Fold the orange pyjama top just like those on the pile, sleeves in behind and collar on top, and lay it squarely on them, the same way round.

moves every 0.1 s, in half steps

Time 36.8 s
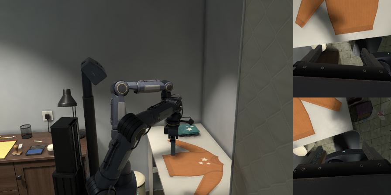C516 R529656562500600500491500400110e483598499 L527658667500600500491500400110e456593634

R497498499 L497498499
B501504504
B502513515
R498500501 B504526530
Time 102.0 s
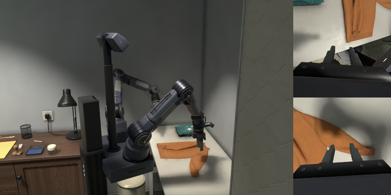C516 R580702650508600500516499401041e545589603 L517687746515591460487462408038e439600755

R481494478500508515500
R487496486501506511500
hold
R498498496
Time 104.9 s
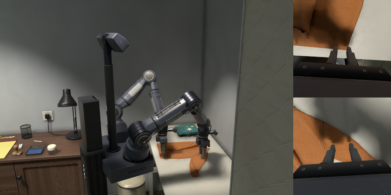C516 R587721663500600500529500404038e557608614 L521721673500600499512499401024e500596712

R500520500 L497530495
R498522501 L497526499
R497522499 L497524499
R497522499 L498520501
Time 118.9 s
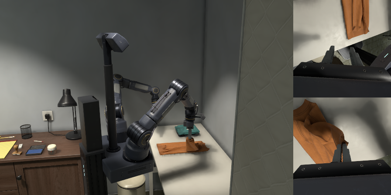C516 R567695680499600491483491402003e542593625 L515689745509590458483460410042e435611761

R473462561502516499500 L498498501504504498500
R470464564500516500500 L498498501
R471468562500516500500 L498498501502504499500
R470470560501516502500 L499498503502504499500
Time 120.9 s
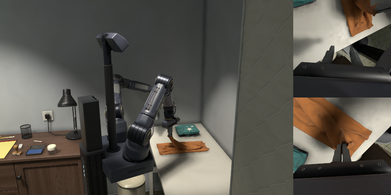C516 R535703701506600506427509432003e522588643 L514689749508592462469466411042e435612762

R476538487503520497500 L499498503502504499500
R477538484503518497500 L498498501504504498500
R476540482501518497500 L498498501
R478542481501520497500 L500498500502504499500
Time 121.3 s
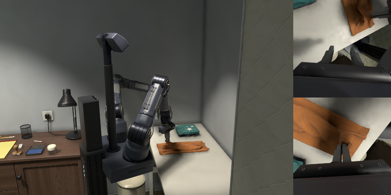C516 R530711698509599506419511443003e516589648 L514689750508593463466468412045e435611762

R480544481503518497500 L500498500
R482544480504518498500 L498498501501504497500
R483546477502518499500 L498498501
R485544478501518497500 L498498501502504499500
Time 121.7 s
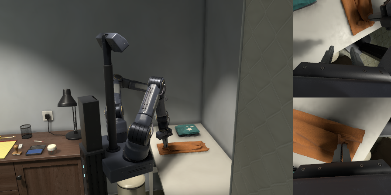C516 R527721694512599506412513455003e511593654 L514689751508593463464468412045e435612762

R491528484501512497500
R497508493
hold
hold
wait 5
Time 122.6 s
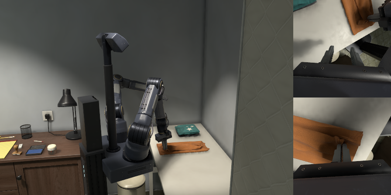C516 R526724693513599506410514458003e508595657 L514689751507593464463469413045e435612762

R495500498500500500507
R490502498500500500517
R489502496
R489500496500500500523
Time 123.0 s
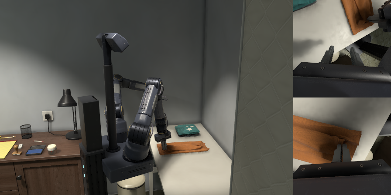C516 R525724693513599505410514458003e507595658 L514689751507593464463469413045e435612762

R489498496
R489494496500500500509
R496478495499496503500
R499464494498492505500
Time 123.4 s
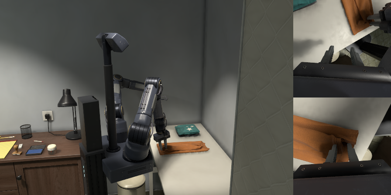C516 R523722693512599505411513457027e506593657 L514689751507593464463469413045e435612762

R501458493498490505500
R501460493498490505500
R502468495498490505500
R502476495496488506504
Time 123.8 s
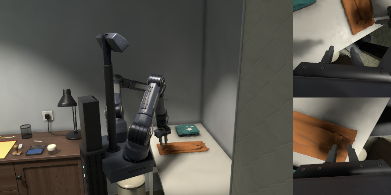C516 R523714692508600504414509450027e511588650 L514689751507593464463469413045e435612762

R502482495498480505500
R501488493497470503506
R501492493499464503500
R503492492499462503507
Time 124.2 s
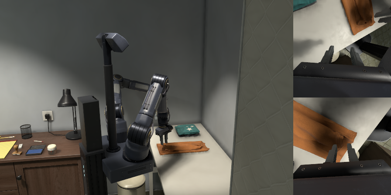C516 R524712691504600504425505434027e516588646 L514689751507593464463469413045e435612762

R502494490499462503500
R502494490499460503509
R503494492499462503500
R503494492499462503500 L500500496
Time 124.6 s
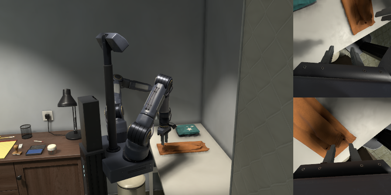C516 R525711689501600504446503416036e522588642 L514689751507593464463469413045e435612762

R503494492499462503500 L502504486502508495500
R502494490500462504503 L503510474503516492500
R504494489499462503500 L504512470502520490500
R502496490499462503500 L505512469502520490503
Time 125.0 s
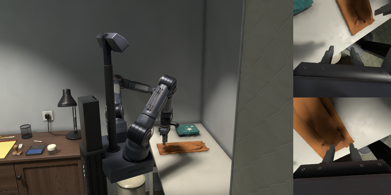C516 R525710688498600503472502404039e527589638 L515691747508593464453472416045e435613762

R501496493497462503500 L504514470503520492500e504518509
R501498493497464503504 L504514470503520492500
R503498492499464503500 L504514472502520490500
R501498493499462503500 L504514472502520490500
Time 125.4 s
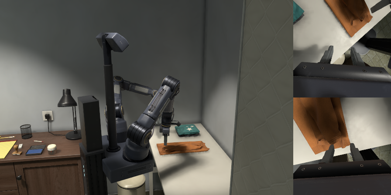C516 R526709687495600500499500400043e532590636 L516694741509593464440476424048e436616764

R499498494499462503500 L504514470503520492500
R498498496499462503500 L504514472503520492500
R501498497503462501500 L504514472502522490500
R501500497504464498503 L504516472502520490500
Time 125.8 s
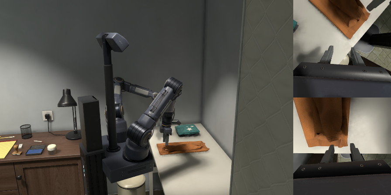C516 R526709686494600499527500404043e535592635 L517697735509593464428482433048e437618765

R499502498505464496500 L504516472500520491503
R499502498506464495500e507506497 L503516474503520492500
R500502500506464495500 L503514474502520490500
R499502498505464496504 L503514472502520490500
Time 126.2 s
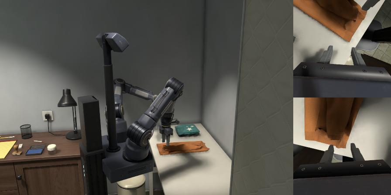C516 R526710686497600501551503414046e536593634 L518701730510593464418488445051e439621766

R497504499505464496500 L502516475502522490500
R498504501505466496500 L503516477503520492500
R498506501506464495500 L503516474503520492500
R498506501506464495500 L503516474503520492500e510524507
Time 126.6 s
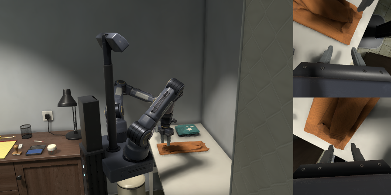C516 R526711687500600504572503430047e537593634 L518705725511593464410494458051e441624767

R496508500505464496500 L503516474501518493500
R496508502505464496500 L503518477497514495500
R496508502505464496500 L503516477497512495500
R496508502506462495503 L502518475498512496500
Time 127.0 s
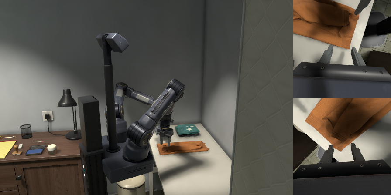C516 R525713688501600508588503452047e538595634 L519709721511592462405498468051e443629768

R495508503506464495500 L501518478498510496500
R495510503505464496500e512512503 L501518478498510496500
R495512504505464496500e514514502 L501518478497512495500
R495512504505464496500e512514503 L503518477498512496500
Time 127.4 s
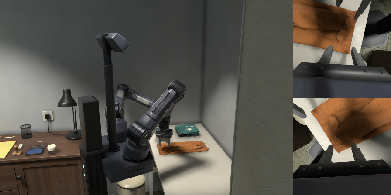C516 R525715689502599512597501477050e540597634 L519713716510591460403500476051e446633768

R493512503506464495500e508512503 L502520479498512496500
R493512503506464495500 L502518479498512496500
R493514503505464496500 L502518479498512496500
R494512505505466496500 L502516481498510496500
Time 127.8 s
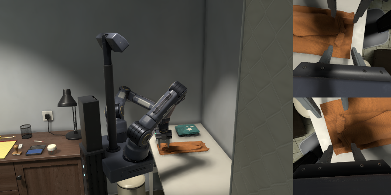C516 R523718690502599516600498503050e541599635 L520717712508590458401502485051e448637769

R495508504504478498500 L500512487498506496500
R497502499502492499500 L499504494
hold
hold
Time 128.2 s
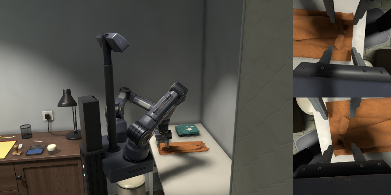C516 R523719691501598518599497513050e542600636 L520719711509590456401504487051e449639769

R502510499500500500503 L501508497500500500503
R502518499500500500505 L504518498500502500505
R502522499 L504520498
R502520499500500500507 L504518498500500500507
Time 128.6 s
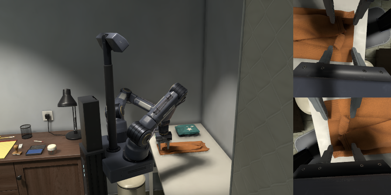C516 R523722691501598517599497513050e542602638 L521722711508589456401503488055e450641769

R502518499 L503516497
R502516499 L501516497
R501512497 L499512498
R499510498 L499510498
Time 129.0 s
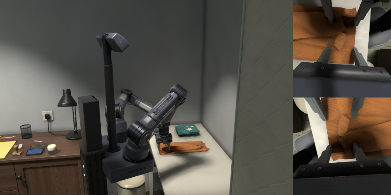C516 R524726691501599517599497513057e542604640 L521725711508589456401503488058e451643769

R499510498 L499510498e500514500
R499508498e499506507 L499508498e503512501
R498504496e499500507 L499504498e503508501
R499506498e499502512 Le503504501
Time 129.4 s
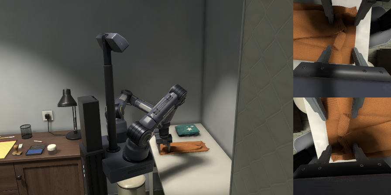C516 R524727691501598517599497513057e542605641 L521727711508589456401503488058e451645769

Re501504502
hold
L499502498502500499500
hold
